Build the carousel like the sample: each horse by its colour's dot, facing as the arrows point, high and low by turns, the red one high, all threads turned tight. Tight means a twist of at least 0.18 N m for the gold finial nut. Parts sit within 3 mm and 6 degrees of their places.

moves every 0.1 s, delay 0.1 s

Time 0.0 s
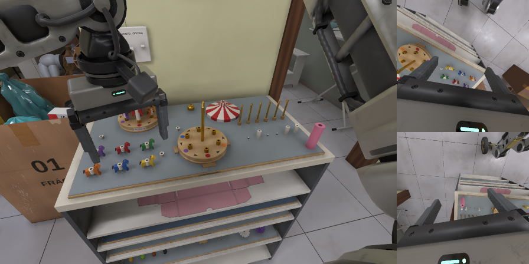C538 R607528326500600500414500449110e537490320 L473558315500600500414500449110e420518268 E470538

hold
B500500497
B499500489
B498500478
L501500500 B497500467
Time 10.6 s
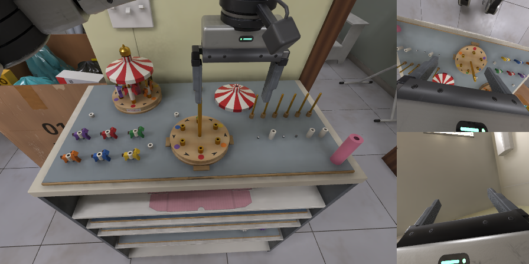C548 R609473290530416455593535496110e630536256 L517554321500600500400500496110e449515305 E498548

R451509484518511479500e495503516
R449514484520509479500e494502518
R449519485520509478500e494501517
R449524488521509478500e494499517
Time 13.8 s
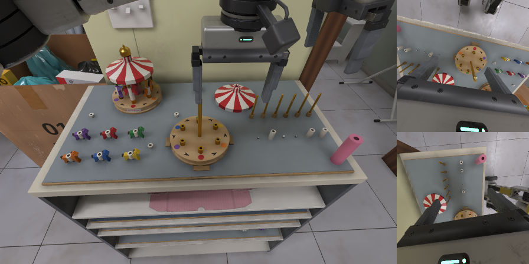C548 R566544343515599499520495402110e604508291 L517554321500600500400500496110e449515305 E498548

R504498510505498493500
R502498507503498494500
R501499505502499496500
R501500503501499498500
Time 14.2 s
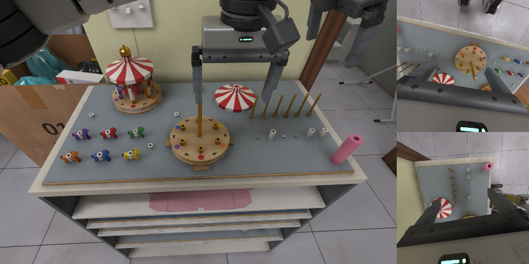C548 R567543347524597505522499403110e602506292 L517554321500600500400500496110e449515305 E498548

R500500502501499499500
hold
hold
hold
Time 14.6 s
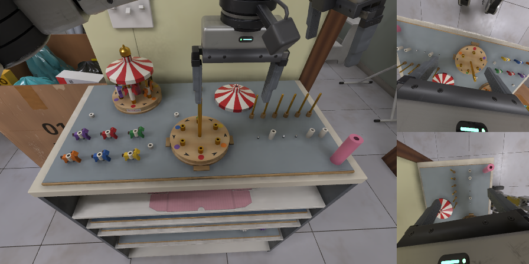C548 R567543347525597506523500403110e602506293 L517554321500600500400500496110e449515305 E498548

R497505501500501500500e497496500 L494501503499497500500e494495500
R493512504499503500500e494494502 L485502507498492500500e486492498
R486522508499506501500e488494506 L472503512495481499500e475497499
R479530512500510502500e483500512 L462505517492471498500
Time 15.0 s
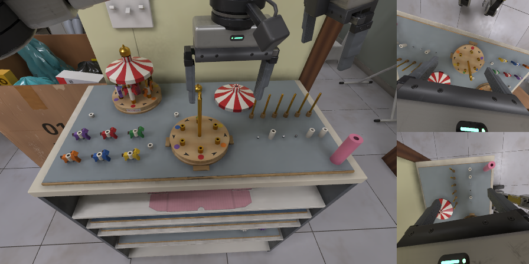C548 R565547349525597505520499402110e600505293 L513555323500600498401500488110e446513305 E498548

R475537515500514503500e480509516 L455508520489461496500
R473541516500516504500 L453511521488454493500
R472542516500517504500 L455514521488450491500
R473541515500516503500 L457516521490449489460
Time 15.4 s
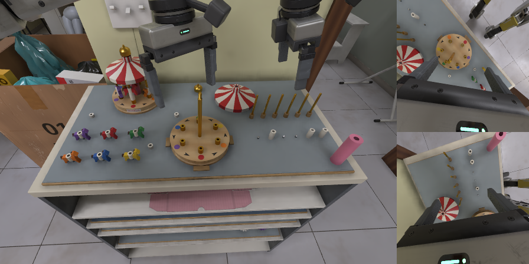C548 R555563355521598500500500400110e592508299 L494559331514598486426501433110e429517303 E498548

R476537514501514503500 L459520521493448487460
R479531512501510502460 L460523522495447486460
R485521509501506501460 L461526523498448485460
R491513505500503501460 L461527524500450485474e454519462
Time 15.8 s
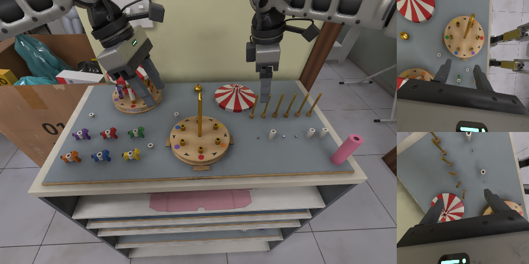C548 R544578360518598496480500402070e580517306 L475569342543590502503501400030e401530289 E498548

R496505502500501501460 L464527523502458488500e464514465
R499502500500500500466 L469524521503467491500e476509474
L478518516503478494500e486509483
L486511510502488497500e493506491
